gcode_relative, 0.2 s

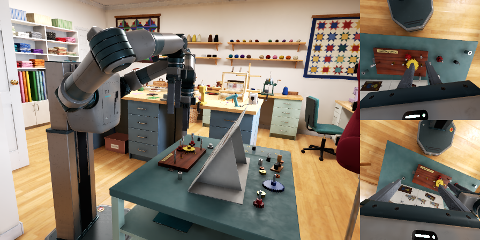R 495 -169 266, 0 0 -100, 0 100 0, 128. L 520 30 129, 1 0 -100, 2 100 0, 38. Base. Camera 677 -1084 442, -16 96 -24, 98 18 4

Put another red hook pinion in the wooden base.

T1 G91 G1 X0.1 Y0.6 Z0.1
T2 G91 G1 X12.2 Y41.4 Z-10.1 A0.1 B0.1 C-0.9 S37.7
